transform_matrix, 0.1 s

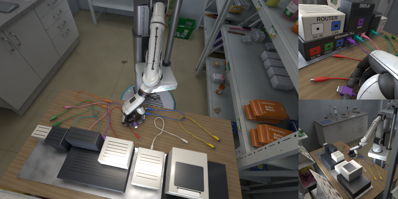R 493 -223 -3, 39 4 -92, 9 -100 0, 4, tips 25 47 154, 25 84 156, 9 61 98, -14 57 87, -30 57 78. Base. Camera 866 -269 810, -54 18 -82, 23 97 5
matrix: 0.917 0.092 0.389 0.493 0.084 -0.996 0.037 -0.223 0.390 -0.001 -0.921 -0.003; gripper: 0.004; thumb: 0.025 0.047 0.154; index: 0.025 0.084 0.156; middle: 0.009 0.061 0.098; ring: -0.014 0.057 0.087; little: -0.030 0.057 0.078
base: 0.000 0.000 0.000

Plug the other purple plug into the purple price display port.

matrix: 0.917 0.092 0.388 0.494 0.084 -0.996 0.036 -0.223 0.390 -0.001 -0.921 -0.003; gripper: 0.000; thumb: 0.025 0.055 0.152; index: 0.026 0.076 0.153; middle: 0.009 0.061 0.094; ring: -0.014 0.058 0.083; little: -0.030 0.058 0.075
